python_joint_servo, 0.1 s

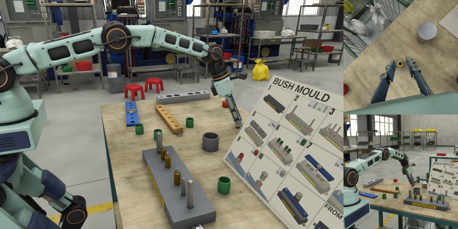R joints 3 70 4 38 -19 52 -144, 825 -83 40, 36 -20 -91, -50 -87 -1, 37. Torso joints 353. Base. Camera 289 -852 431, 29 88 -38, 95 -32 -1
arm.servo_j([0.061, 1.224, 0.074, 0.656, -0.329, 0.899, -2.508])
arm.gripper.move(0.037)
torso.move(0.353)
base.move(0.000, 0.000, 0.000)

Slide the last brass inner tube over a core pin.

arm.servo_j([0.059, 1.226, 0.071, 0.650, -0.329, 0.906, -2.499])
arm.gripper.move(0.008)
